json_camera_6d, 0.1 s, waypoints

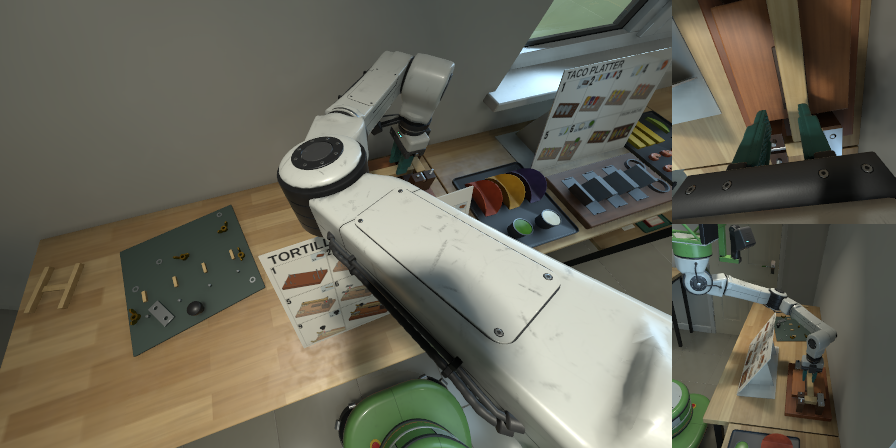R 173 -167 622, 0 46 89, -30 -85 43, 34. Base. Head -17 63. Camera 619, 0 -45 -89
{"arm": {"position": [0.173, -0.167, 0.622], "rotation": [-0.955, 0.263, -0.137, -0.296, -0.851, 0.434], "gripper": 0.034}, "base": [0.000, 0.000, 0.000], "head": [-0.299, 1.100]}

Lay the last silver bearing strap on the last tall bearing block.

{"arm": {"position": [0.124, -0.103, 0.591], "rotation": [-0.955, 0.265, -0.133, -0.296, -0.851, 0.434], "gripper": 0.034}, "base": [0.000, 0.000, 0.000], "head": [-0.281, 1.100]}
